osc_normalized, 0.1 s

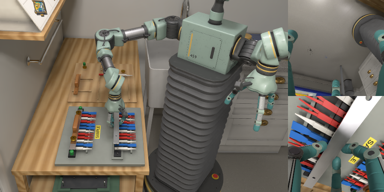R 502 -219 882, -2 0 -100, 64 -77 -1, 28, tips 0 -27 147, 15 11 145, -17 11 146. L 511 367 1260, 0 0 -100, 0 -100 0, 142, tips 0 82 147, 71 -41 147, -71 -41 147. Base. Camera 1352 494 1818, -69 -45 -57, -59 81 7

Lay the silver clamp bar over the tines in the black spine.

[-0.003, 0.006, -0.007, 0.002, 0.004, -0.001, 0.81, 0.000, 0.000, 0.000, 0.000, 0.000, 0.000, 0.000, 0.000, 0.000, 0.000, 0.000, 0.000, 0.000, 0.000, 0.000, -1.00, 0.000, 0.000, 0.000, 0.000, 0.000, 0.000, 0.000, 0.000, 0.000, 0.000, 0.000, 0.000]
